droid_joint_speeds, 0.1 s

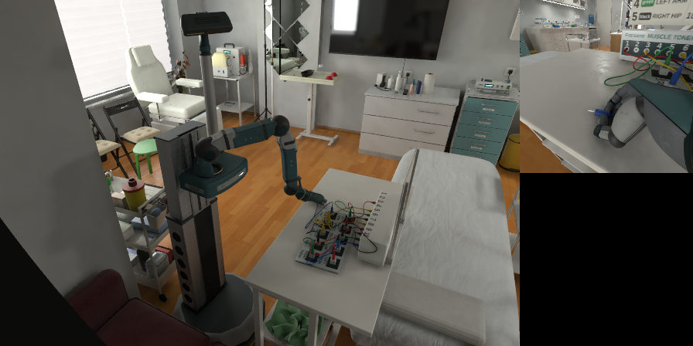R joints -51 72 103 -48 54, 393 476 846, -12 63 -77, 98 19 1, 3, tips 19 32 106, 19 58 107, 6 43 72. Torso joints 796. Base. Camera 1025 -964 1915, -50 71 -49, 82 57 -3

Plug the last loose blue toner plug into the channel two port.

[0.00, 0.00, 0.00, 0.00, 0.00, 0.99, -0.001, 0.018, -0.008, -0.001, -0.022, -0.008, 0.000, 0.000, -0.025, 0.000, 0.000, 0.000, 0.00]
